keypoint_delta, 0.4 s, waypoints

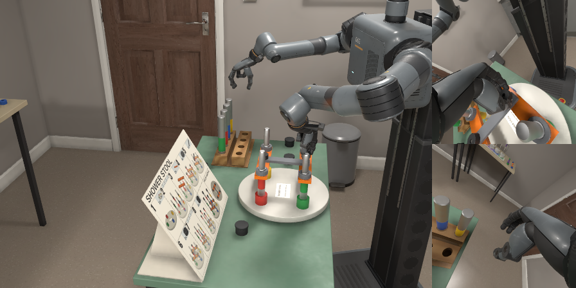R 95 682 1870, 0 100 1, -93 0 38, 49, tips 17 14 124, 26 79 124, 6 80 125, -13 41 67. L 289 726 1325, 0 100 0, -51 0 -86, 22, tips 16 -26 123, 25 -64 125, 6 -66 124, -14 -43 56. Base. Camera 916, -1 46 89, 100 3 0

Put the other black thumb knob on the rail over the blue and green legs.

R500500500496500502504500498t500500500i500500500m500500500r500500500 L500510500507501514492501487t502480494i499511497m500510496r500500500 B500500500
